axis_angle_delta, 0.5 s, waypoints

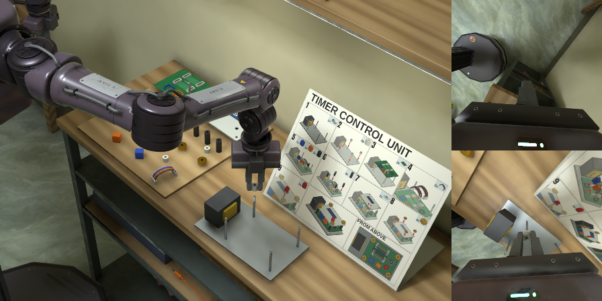R 371 -557 120, 0 0 -100, 61 -79 0, 15. L 454 250 137, 0 -1 -100, 96 29 0, 0. Base. Camera -636 -1239 1307, 59 45 -66, 61 -80 0

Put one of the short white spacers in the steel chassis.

right position: 0.0 0.0 -4.4; gripper: 0.0
left position: 0.0 0.0 0.0; gripper: 0.0
base: 0.0 0.0 0.0
